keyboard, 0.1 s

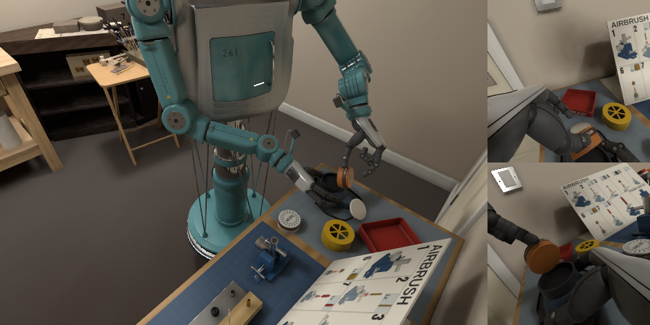R 269 622 599, 91 41 2, 2 0 -100, 84, tips 16 -2 125, 22 95 126, 5 100 125. L 318 525 581, -32 87 -38, -79 -3 61, 26, tips 25 -17 124, 16 -73 125, 6 -44 64. Base. Camera 656, 1 66 75, 100 -2 0

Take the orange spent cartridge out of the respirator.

R> x15 L> a5 f1 w2 z2 thumb -2 0 0
